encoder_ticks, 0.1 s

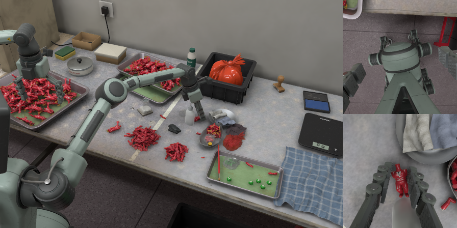R joints 108 10 126 43 40 62 28, 696 -580 22, 12 -30 -95, -92 -38 0, 27. L joints 130 14 -89 93 -50 98 -98, 405 -47 253, 0 0 -100, 0 -100 0, 116. Torso joints 218. Camera -468 -597 979, 76 10 -64, 14 -99 1
3271,2158,3487,2536,2499,2749,2367,27,3529,2210,1033,3103,1475,3163,930,116,218

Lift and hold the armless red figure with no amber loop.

3272,2158,3487,2536,2499,2750,2367,0,3529,2210,1033,3103,1475,3163,930,116,218
